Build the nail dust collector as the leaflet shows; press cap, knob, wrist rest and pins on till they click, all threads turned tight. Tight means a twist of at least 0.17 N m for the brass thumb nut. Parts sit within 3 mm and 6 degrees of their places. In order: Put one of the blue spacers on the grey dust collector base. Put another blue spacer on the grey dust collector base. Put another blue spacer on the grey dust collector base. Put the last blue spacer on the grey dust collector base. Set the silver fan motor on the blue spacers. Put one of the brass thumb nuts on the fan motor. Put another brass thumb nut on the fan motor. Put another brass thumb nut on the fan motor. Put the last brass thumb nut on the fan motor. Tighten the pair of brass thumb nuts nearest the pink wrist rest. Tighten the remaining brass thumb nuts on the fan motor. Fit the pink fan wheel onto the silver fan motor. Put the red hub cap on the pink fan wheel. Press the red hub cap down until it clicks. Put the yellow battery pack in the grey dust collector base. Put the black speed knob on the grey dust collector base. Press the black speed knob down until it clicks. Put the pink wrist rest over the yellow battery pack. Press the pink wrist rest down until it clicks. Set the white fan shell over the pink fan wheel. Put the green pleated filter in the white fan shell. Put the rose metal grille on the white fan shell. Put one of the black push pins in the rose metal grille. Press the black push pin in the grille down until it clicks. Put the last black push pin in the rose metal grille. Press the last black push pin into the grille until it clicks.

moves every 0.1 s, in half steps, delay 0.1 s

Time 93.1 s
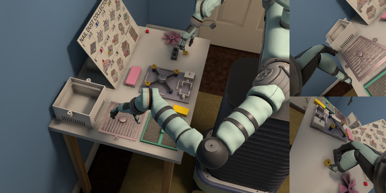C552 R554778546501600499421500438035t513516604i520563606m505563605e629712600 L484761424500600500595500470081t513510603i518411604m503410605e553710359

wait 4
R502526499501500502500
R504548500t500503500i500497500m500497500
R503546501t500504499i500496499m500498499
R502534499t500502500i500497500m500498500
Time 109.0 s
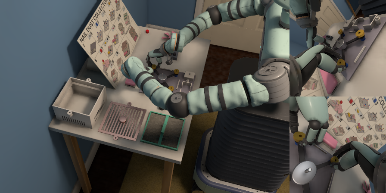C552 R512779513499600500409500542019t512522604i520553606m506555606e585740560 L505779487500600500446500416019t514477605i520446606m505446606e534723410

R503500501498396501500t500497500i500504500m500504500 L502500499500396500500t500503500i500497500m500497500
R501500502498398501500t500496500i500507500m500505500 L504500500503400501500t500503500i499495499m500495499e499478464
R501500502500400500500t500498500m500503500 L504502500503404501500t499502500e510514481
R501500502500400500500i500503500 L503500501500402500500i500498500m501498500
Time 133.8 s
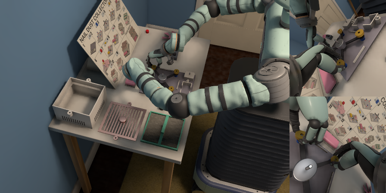C552 R513780512500600499409500542017t514524604i520554605m505555605e581733562 L506780486500600500446500416017t514476604i521448605m505446605e533722411

R500502500500412500500t500499500i500502500m500503500e516458559 L498502501498412501500t500502500i499498500m500498500
R501500502498398501500t499498500i500503500m500503500 L500502500501398502500t500503500i499498500m500498500
R501500502498400501500t499497499i500504500m500504500 L500500500501400502500t500504500i499497500m500496500
R500500500498404501500 L503500501502406499500t500502500i500498499m500497500e497480474
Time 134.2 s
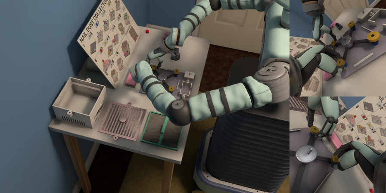C552 R513780513501600500400501493022t514522605i521557605m506558605e584727571 L505780486499600499494499400022t514478604i520444606m505444605e533719400

R502500499498406501500t500497500e488446516 L507502501502410499500e515536485
R500498500498408501500 L503500501501408502500t499501500i500497500e522562499
R498496501498406501500 L499498498501404502500
R500498500498402501500 L500500500501402502500m500499500
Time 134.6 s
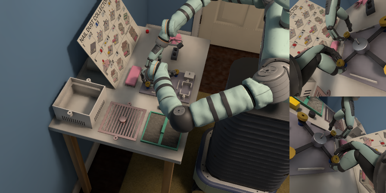C552 R513780513501600501423502436028t513519604i521560605m505561605e582717575 L506780486501600499552499415026t514480604i520442605m505441605e536723397

R501498497498398501500 L500502500499396503500
R503500496498394501500t500502500i499499500m500498500 L500502500498392501500t499499501i500502500m500501501
R503500496498428501500t500505500i499495500m500495500 L502500499499426503500t499496501i500506500m500504501
Rt500505500m500495500 Lt499496500m500505500
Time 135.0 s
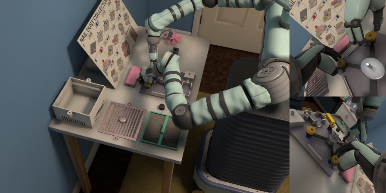C552 R513780513500600500498500400028t513519604i520560605m505560605e576721564 L505780486501600500599499485028t513481604i520440606m505440605e539733408

Rt500505500i500496500m500495500 Lt500499500i500506500m500506500
Rt500502500i500496500m500494500 Li500506500m500506500
Rt500499500i500495500m500497500 Lt500501500i500506500m500506500
Rt500502499i500499500m500498499 Li500501500m500506500
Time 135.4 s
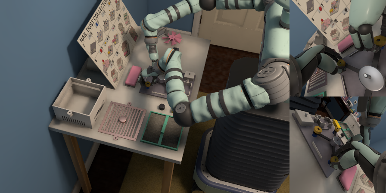C552 R513780513500600500509500400020t513522605i520555605m505555606e574721561 L505780486499600500600501497021t513480605i520446606m505446606e540735410

R503502501500504500500t501509498i500498499m500496498 L503502501499504498500t500495499i499503499m500502499
R501502502500538500500t501516496i499495498m500494497 L504502503499540498500t501489498i499506498m500504498
R502502504500580500500t501513497m500495498 L504502503501584497500t501483496i498509497m500507496e484462441
R504500503500598500500t501513496i499494498m499494498 L505502502501604497500
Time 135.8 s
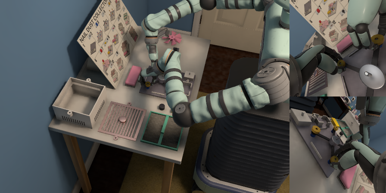C552 R513780513500600500503500400019t513523604i520555605m506554605e576721564 L505780486500600499600500491019t513480605i520448606m505449606e539733408

R503500501500600500500t502513496i499493498 L505502502502606499500t502487497
R504502500498596501500t503514496i499491498m499492497 L504502500502602499500t502486496i499510497
R505500497498592501500i498491497e513500516 L504502500502596499500t502484495m499509496
R505500497498592501500m500493497 L504502500500596500500
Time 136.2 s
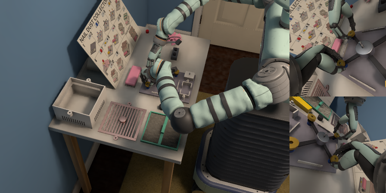C552 R513780513501600501437501423016t512525604i521555605m505554605e582715575 L505780486500600499566499425017t512478605i520448606m506448606e536724397

R502500499501594502500 L502500499500598500500
R502500499501598502500 L502500499500602500500
R501500497501604502500 L504502498502608499500
R501500497501600502500t502511497i499493498m500495498 L504500498502604499500t501488497i498508497m500506498
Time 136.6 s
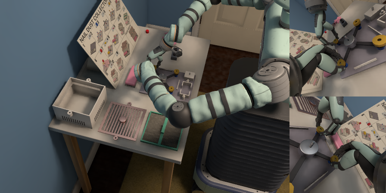C552 R513780513501600499400501491016t512525604i520555605m505553605e583723572 L505780486499600498489498401016t513477604i521448606m505449605e534721401

R500500500501566502500t501504499i500498499m500498499 L504500498502568499500t500496499i499503499m500502499
R500500500503520501500t500499500i500501500m500501500 L503500501500520500500t500501500i500499500m500499500
R502500499502462499500i500502500m500502500 L503500501498460501500t500501500i500499500
R502500499502414499500t500499499i500503500m500503500 L502502499498410501500t500501500i500498500m500498500
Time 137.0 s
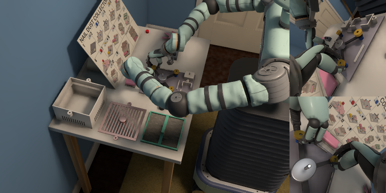C552 R513780513499600499408500538018t512523604i520555605m505553605e580729564 L506780486500600500443500418018t513479605i521447606m505449605e534723412

R502500499500398500500t500499500i500503500m500503500 L501502497498394501500t500502500i500497500m500497500
R503502501500400500500t500497500i500504500m500504500 L502500499501396502500t500505500i500493500m500493500
R503502501500404500500t500497500i500502500e496444522 L504500500503402501500t500504500i500493499m500492499e503488469
R503502501499406498500t500497500m500503500 L504502500502404499500t500501500i499495499m500494500e511522487
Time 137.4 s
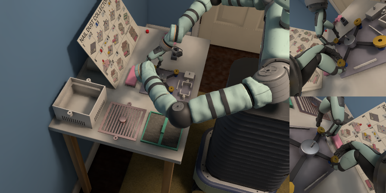C552 R513780512500600500402500479023t512522604i520558605m505557605e584722574 L505780486500600497502497400023t513480605i521444606m505446606e534719398

R499500503499408498500 L503502501503402501500i499499500m500498500
R496500502498408501500 L501500502501400502500t500498500
R497498499498404501500t501499500 L498498501501398502500i500501500
R504498498497396499500 L500500500499394503500
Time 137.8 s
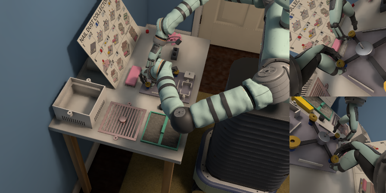C552 R513780513501600501446501416028t512519604i520560605m505560605e581716573 L505780486501600499575498434031t513482605i520439606m505439605e536726398

R505498497497400499500t501503500i500499500m501498500 L502502499498396501500t500497500i500504500m500503500
R503500496498438501500t500505500i500496500m501496500 L504502498498436501500t500495500i500505500m500505500
Rm500496500 Lt500495500i500505500m500505500
Rt500504500i500496500m500495500 Lt500495500i500506500m500505500
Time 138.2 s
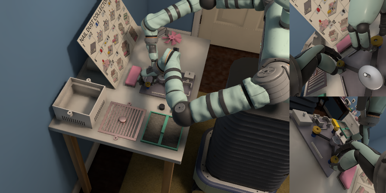C552 R513780513500600499508499400025t513521604i520558605m506558605e574721561 L505780486501600500600499495025t513480605i520442606m505442605e539734410

Rt500504500i500496500m500495500 Lt500501500i500506500m500505500
Rt500499500m500500501 Lt500501500i500506500m500501500
R502502499500502500500i500498500m500501500 Lt500496499i500502499m500502499
Rt500506498m500496498 Lt501488497i499503498m500504498
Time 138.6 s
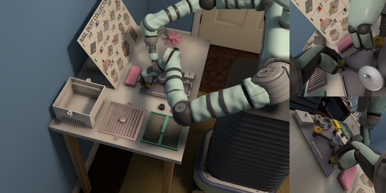C552 R513780513500600500509499400019t513523605i520555605m506555606e574721561 L505780486501600500600499496020t513479605i520448606m505446606e539734411

Rt501512497i499497499m500494497 Lt501483495i499505497m500507497
R503500501500508500500t501508498i499498499m500495498 L503500501500508500500t501487497i499505499m500505498
R503500501502546499500t501508499i499497499 L503500501501546502500i499505499m500506498
R503500501503586501500t501509498i499496499m499494498e533476564 L503500501503586501500t501488497e484460438
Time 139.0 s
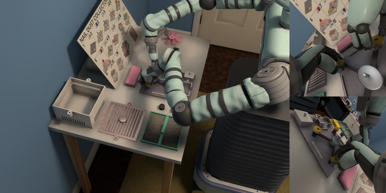C552 R513780513500600499506499400018t513524604i520554605m506555605e574721562 L505780486501600499600499493017t513476604i520448605m505446605e539734410

R503500501503600501500t501510498i499494499m499493498 L502500499503600501500t500487496i499505498
R503500501501598502500t501512496i499493498m499492497 L502500499502598499500t500485495i499506498m500507497
R504500500498594501500t501514496i499492498m500491497e512470526 L502500499500594500500t500484495i499507498m500508497
R504502498498588501500e520524512 L502500499500592500500
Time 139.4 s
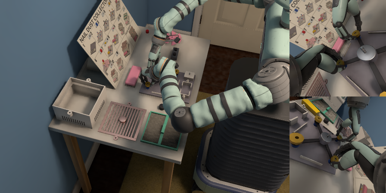C552 R513780513501600502441502419017t513525604i520555605m505555605e580713574 L506780486500600500573499432016t514476604i520448605m505446605e536726398

R502502499498590501500e519554497 L502500499502590499500
R502500499499596503500 L501500497502592499500t499485495
R502500499501600502500 L499500498500598500500
R500500500501606502500 L500500500502604499500
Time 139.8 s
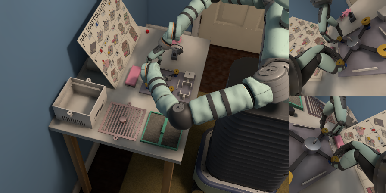C552 R513780512501600500403501475017t512525604i520554605m506555605e583721573 L506780486500600499513499401016t515475604i520448605m506446605e534719398

R500500500501602502500t501510497i499495498m499493497 L502498499504602498500t498489497i499506498m499506498
R500500500501566502500t500504499i500498499m500498499 L503498501502568499500t499496499i500502499m500502499
R503500501503520501500t500500499i500501500m500501500 L503498501500520500500t500501500i500499500m500499500
R503500501503462501500t501500500i500502501m500502501 L501500502498460501500t500501500
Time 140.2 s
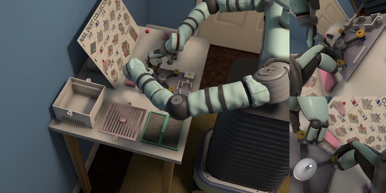C552 R513780512501600499408501540017t512524604i520553605m505555605e579729563 L506780486500600500448500414016t515476604i521448605m505446606e534722410

R502500499501416502500t501499500i500503500m500502500 L500500500498414501500t500502500i500498500m500498500
R503500501500400500500t500498500i500503500m500503500e519456556 L500500500500400500500t500502500i500498500m500498500
R501502502500400500500t499497500i500504500m500504500 L502502499500402500500t500505500i499494500m500496500
R500502500497402499500i500503500m500504500 L504502498500406500500t499504500i499494499m500496499e501488472
